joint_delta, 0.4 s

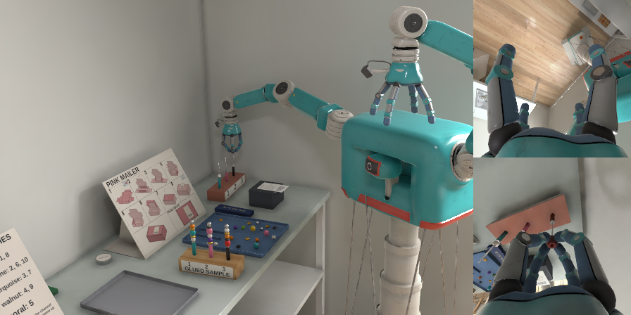R joints 84 111 -130 46 -44 73 -31, 159 -841 994, -1 0 -100, -85 52 1, 14, tips 0 -13 123, 14 0 123, 0 14 123, -14 0 123. L joints 150 61 -115 65 -42 115 -46, 401 289 1399, 1 0 -100, 25 -97 1, 126, tips 0 73 123, 73 0 123, 0 -73 123, -73 0 123. Torso joints 463. Base. Camera 1399 1104 1713, -52 -80 -31, -83 55 -4

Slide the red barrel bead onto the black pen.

R474484480497545478486486t500509495i486500492m500486492r514500493 L500499500499500500500500 B500500500
